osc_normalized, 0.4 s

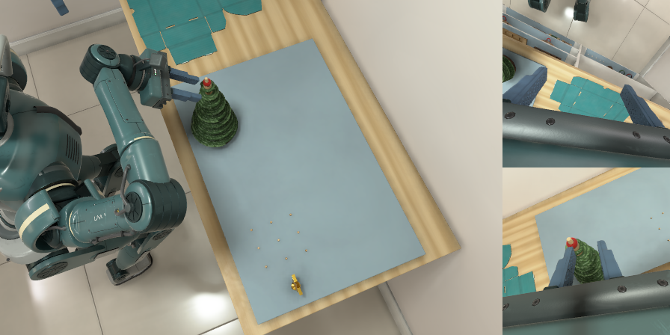R 429 -147 281, 69 -33 -64, -44 -90 0, 34. L 288 209 345, 0 0 -100, 0 100 0, 110. Base. Camera 259 -613 1116, 19 27 -94, 82 -58 0

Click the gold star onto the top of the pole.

[-0.109, -0.512, -0.131, 0.010, 0.003, -0.300, 0.39, 0.000, 0.000, 0.000, 0.000, 0.000, 0.000, -1.00, 0.000, 0.000, 0.000]
